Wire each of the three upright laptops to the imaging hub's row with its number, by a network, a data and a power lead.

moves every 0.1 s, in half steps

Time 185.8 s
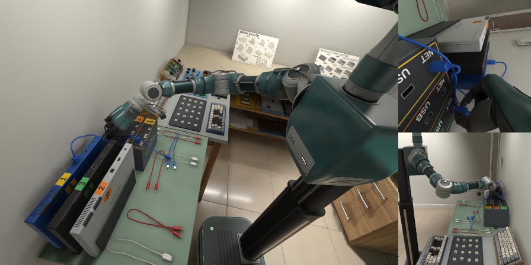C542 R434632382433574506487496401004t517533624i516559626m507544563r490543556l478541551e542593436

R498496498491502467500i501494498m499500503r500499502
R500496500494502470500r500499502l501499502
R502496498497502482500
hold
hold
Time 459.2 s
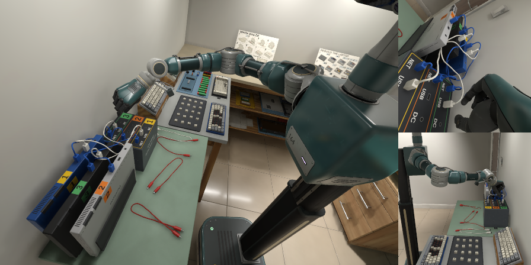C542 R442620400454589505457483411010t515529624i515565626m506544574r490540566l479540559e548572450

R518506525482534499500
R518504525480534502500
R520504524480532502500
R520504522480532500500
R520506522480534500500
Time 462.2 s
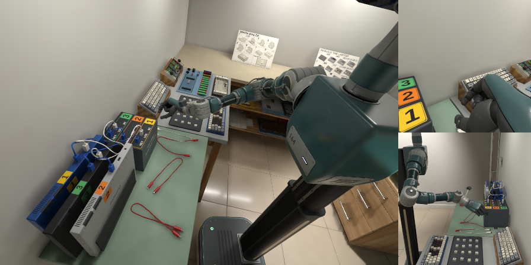C542 R476643432434575494457470585010t515529624i515565626m506544574r490540566l479540559e593602448

R515536511480534504500
R513538511480534504500
R511542511482534503500
R507548509482532503500e495546458
R501554510482532503500e489542459
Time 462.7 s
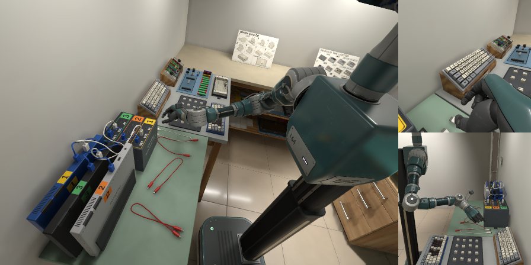C542 R479654435431572501486485598010t515529624i515565626m506544574r490540566l479540559e594615437

R497558510484528501500
R493558509488520501500
R492544505494512500500
R498522500
hold
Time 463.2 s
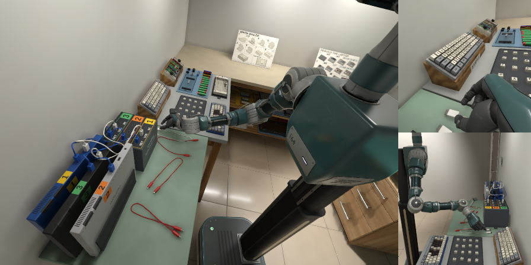C542 R477666437431572506502495600010t515529624i515565626m506544574r490540566l479540559e590623428

hold
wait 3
R500496500
hold
hold
hold
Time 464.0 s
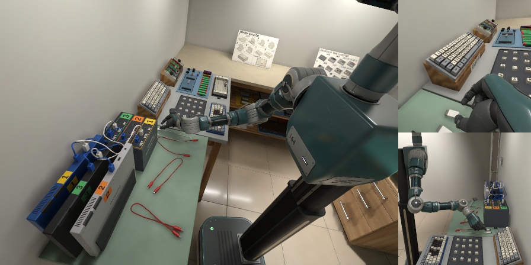C542 R477666438431572506502494600010t515529624i515565626m506544574r490540566l479540559e590623428

R490508501
R480518502502502500500
R480524500504502500500
R486522499504502500500
R494520498504500500500
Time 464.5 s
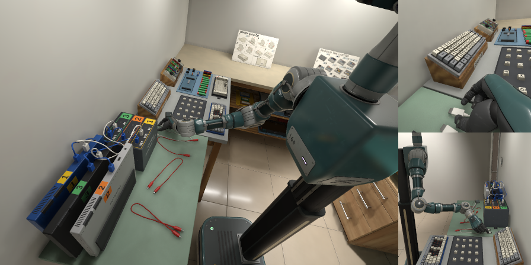C542 R473671438431572508504492600010t515529624i515565626m506544574r490540566l479540559e586625425

R496516500e490502497
R498514500e492500501
R500510500e494500498
R502506498e498500498
hold
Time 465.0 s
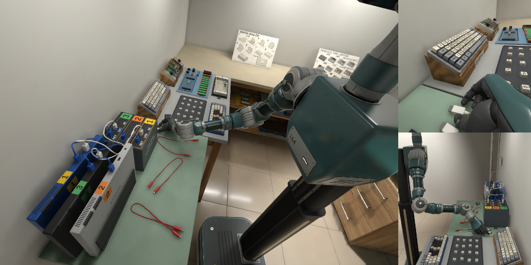C542 R472674438431572508503491600009t517530624i515565626m506544574r490540566l479540559e585625424

hold
Rt498498501
Rt497500501i500496500
Rt498503501i501494500
Rt498504500i501494500
Rt498506500i501494500
R502502500t498503499i500498499
